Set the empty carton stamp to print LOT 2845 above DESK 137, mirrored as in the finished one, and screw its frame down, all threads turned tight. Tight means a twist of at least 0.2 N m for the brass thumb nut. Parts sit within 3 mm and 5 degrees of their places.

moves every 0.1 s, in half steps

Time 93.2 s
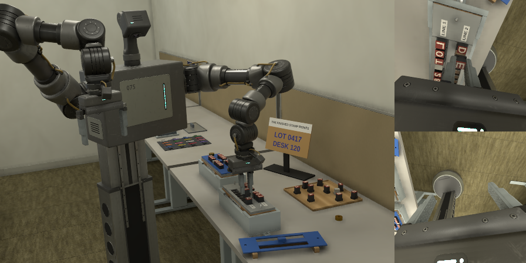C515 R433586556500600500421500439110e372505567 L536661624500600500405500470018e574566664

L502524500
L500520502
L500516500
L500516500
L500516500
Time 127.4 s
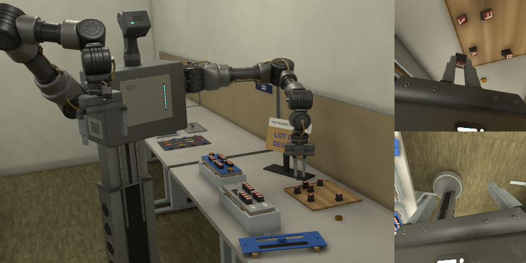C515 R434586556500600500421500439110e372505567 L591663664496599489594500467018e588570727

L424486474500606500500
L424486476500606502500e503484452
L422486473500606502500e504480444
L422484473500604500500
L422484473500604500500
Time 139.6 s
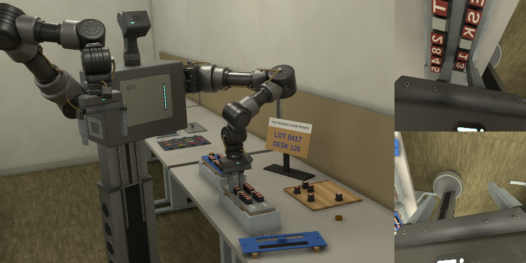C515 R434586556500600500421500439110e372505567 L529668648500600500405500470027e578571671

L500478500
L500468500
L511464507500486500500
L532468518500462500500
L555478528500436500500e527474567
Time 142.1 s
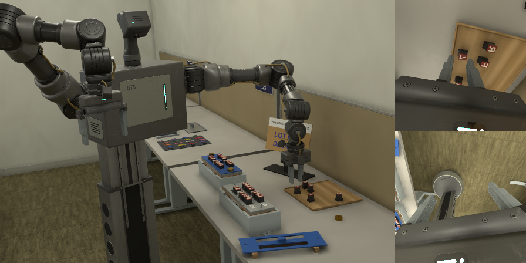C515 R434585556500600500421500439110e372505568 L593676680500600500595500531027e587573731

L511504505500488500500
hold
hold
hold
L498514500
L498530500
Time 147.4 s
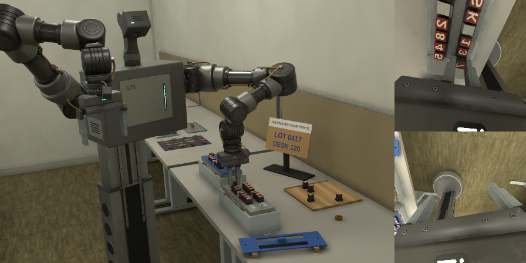C515 R434586556500600500421500439110e372505567 L528664652500600500405500469018e579570672

L498516500
L500514500
L500514500
L500510500
hold
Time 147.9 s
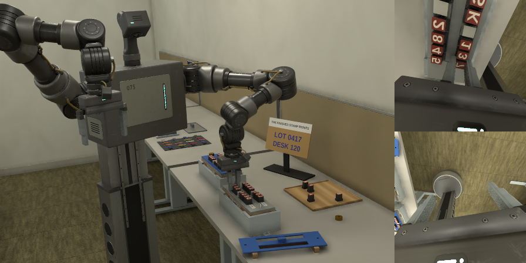C515 R434586556500600500421500439110e372505567 L528668652500600500405500470018e579573672

hold
hold
L500502500500500500510
L500502500500500500509
hold
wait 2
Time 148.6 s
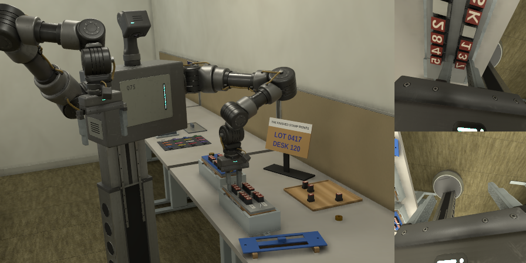C515 R434586556500600500421500439110e372505567 L528668652500600500405500470028e579573672

hold
L500486502
L500462502
L500438500
L500420500e496422502
L500422500e494414503
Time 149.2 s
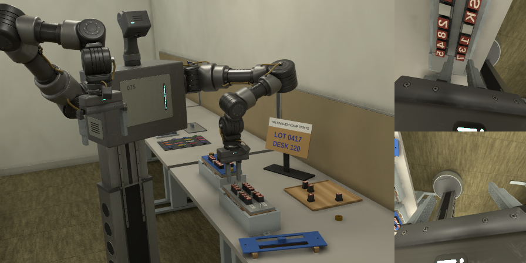C515 R434586556500600500421500439110e372505567 L528658652500600499405500469027e579564672

L500436500e490418503
L500460502e492440503
L500482500
hold
hold
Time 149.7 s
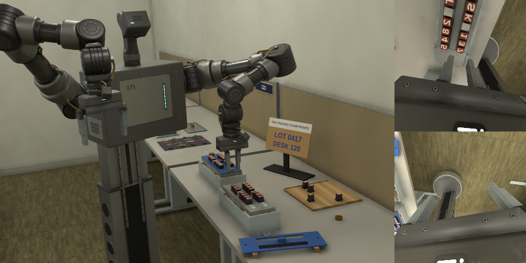C515 R433586556500600500421500439110e372505567 L528649652500600500405500470027e577552673

hold
B501500500
B508500500
B520500500
B527500500
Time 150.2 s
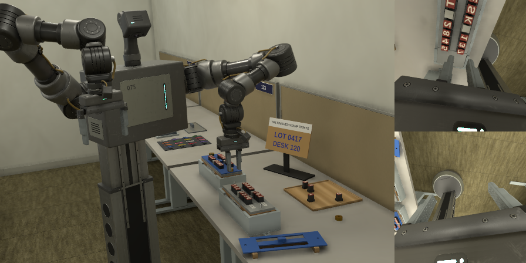C515 R435585555501600499421500439110e374505564 L529648651501600499405500469027e579552671

B522500499
hold
hold
hold
hold
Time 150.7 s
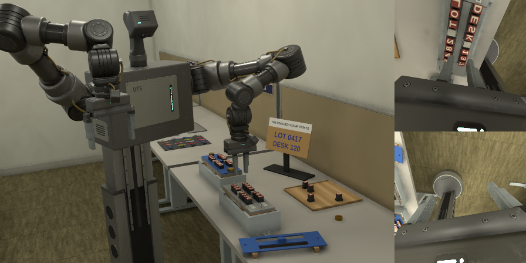C515 R439586548500600500421500439110e377505560 L534649645500600500405500470027e583552666

hold
L507504493
hold
hold
hold
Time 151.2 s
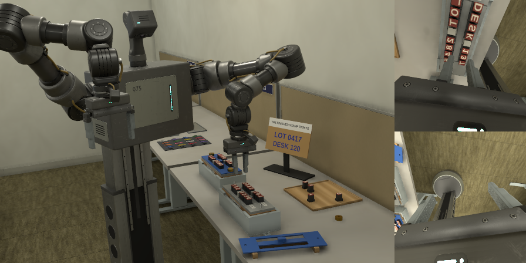C515 R440586548500600500421500439110e377505560 L534649645500600500405500470027e583552666

hold
hold
L508506481
L519512458502502500511
L528516431500506500500
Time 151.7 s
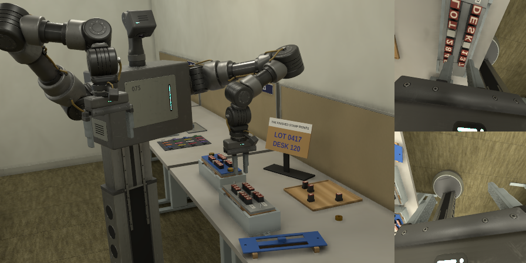C515 R439586549500600500421500439110e377505560 L535650642500600500405500470027e583553666

L534520411500508500500
L539524396500510500500
L545528382500512500500e477518455
L547530378498512500500e473516451
L548530376498514500500
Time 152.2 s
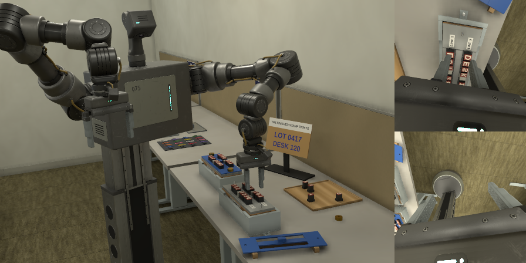C515 R439586549500600500421500439110e377505560 L545656617500600501402500478038e579557657

L547534380498514500500
L545542384498514500500
L542550392498512500500
L537554403498510498500
L531552419498508498500
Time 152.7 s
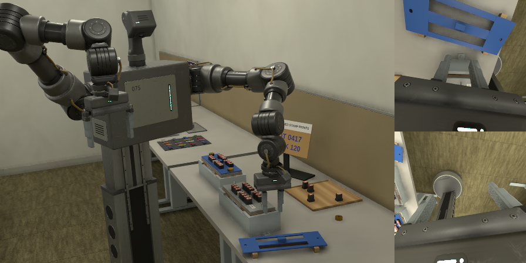C515 R439586549500600500421500439110e377505560 L555666590499600501401499489038e568567642

L525544436498506498500
L517532454
L511522469498502500500
L506510485
L503506494
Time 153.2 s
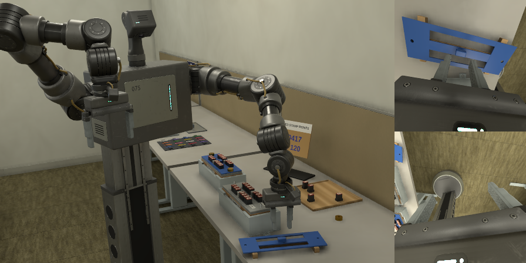C515 R439586549500600500421500439110e377505560 L560674579500600500400500492038e559574633

hold
L500500500
hold
L500512500
L498534500500502500500
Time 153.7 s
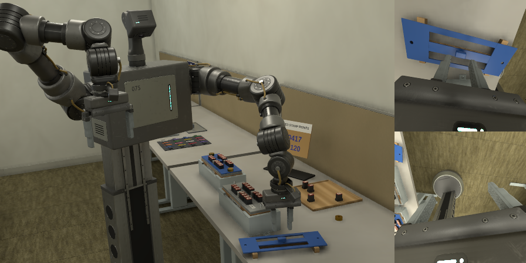C515 R439586549500600500421500439110e377505560 L560675579500600500400500492038e559575633

L498548500
L498546500
L500534498
L500522500
L502510500500500498478
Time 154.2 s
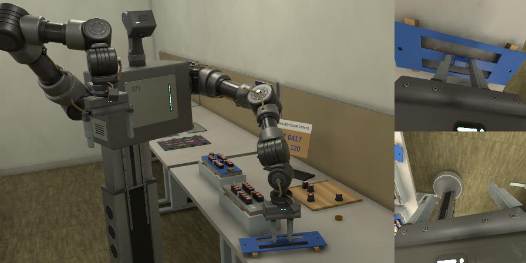C515 R439586549500600500421500439110e377505560 L559684578500600500400500493038e556582632

hold
hold
hold
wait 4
L500494500
L500488500
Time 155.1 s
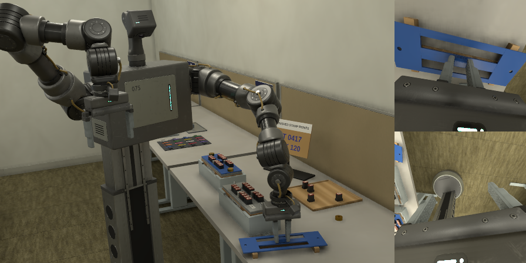C515 R439586549500600500421500439110e377505560 L559684579500600500400500493025e555582632

L500478500
L498468502500502500500
L498446502500510500500
L500426504500522502500
L497404508500534502500
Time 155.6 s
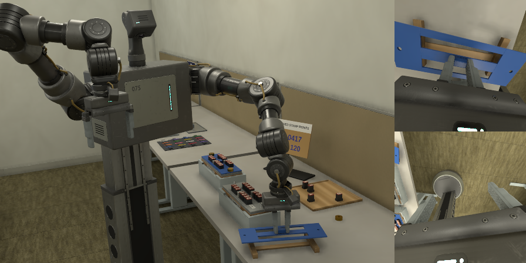C515 R439586549500600500421500439110e377505560 L559674579500600500400500500025e558574633

L494396517500542500500e522404520
L486408537500546500500
L479432560502548500500
L470464587502554500500
L467484605500562500500
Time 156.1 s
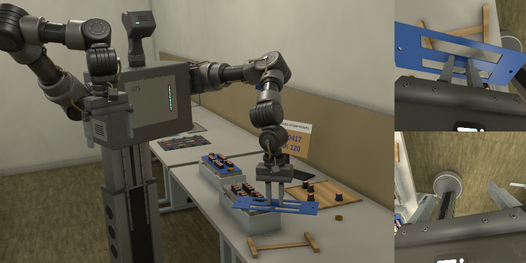C515 R439586549500600500421500439110e377505560 L555656589501600500407501538025e566554642

L461498618500566502500
L459500618502566502500
L457500620502564500500
L457500616502562500500e535498550
L460500608502554500500e533506546
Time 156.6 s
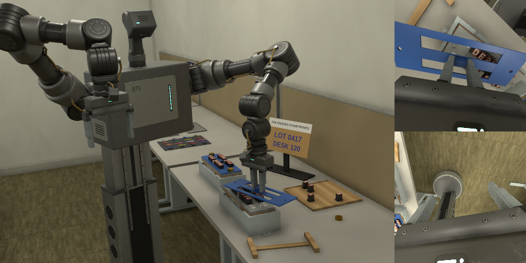C515 R439586549500600500421500439110e377505560 L545655618501600499441501581025e576549656

L467502597502546500500e526508537
L473508580502536500500
L479518562502526502500e518524520
L483522542502518502500e513538511
L491522527500512500500e515538512
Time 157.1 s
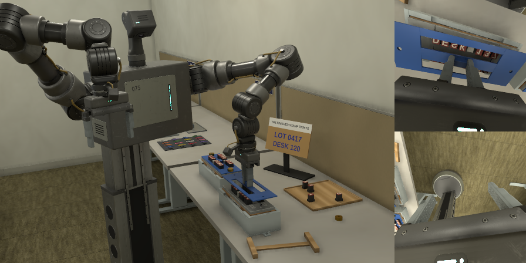C515 R439585549500600500421500439110e377505560 L539658636500600500467500594025e582554663

L495514511
hold
hold
hold
L500506500
